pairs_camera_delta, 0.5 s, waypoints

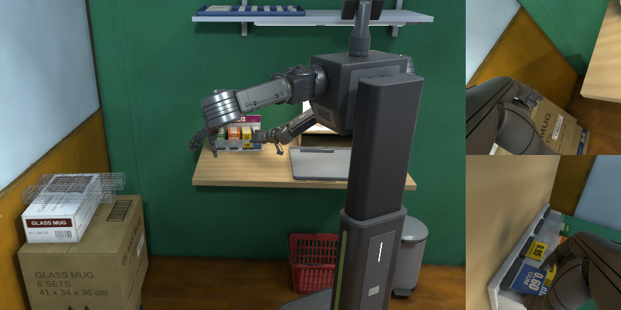R 119 -65 2024, -5 8 100, -100 -3 -5, 20, tips 13 17 104, 12 62 105, 5 37 56, -8 35 50, -18 34 45. L -103 -13 1585, 1 92 40, 76 25 -59, 81, tips 13 10 103, 18 -89 104, 3 -90 105, -11 -90 102, -24 -88 86. Base. Camera 802, 0 -92 -40

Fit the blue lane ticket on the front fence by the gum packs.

R: position x=+0 y=+3 z=+3 rotation rx=-0.6 ry=+0.0 rz=+0.4 grip=-15 thumb thumb_x=+1 thumb_y=+6 thumb_z=-1 index index_x=+0 index_y=-5 index_z=-1 middle middle_x=+0 middle_y=+0 middle_z=+1 ring ring_x=+0 ring_y=+0 ring_z=+0 little little_x=+1 little_y=+0 little_z=+1 | L: position x=+0 y=+0 z=+0 rotation rx=+0.0 ry=+0.0 rz=+0.1 | base forward=+0 left=+0 turn_left=+0.0
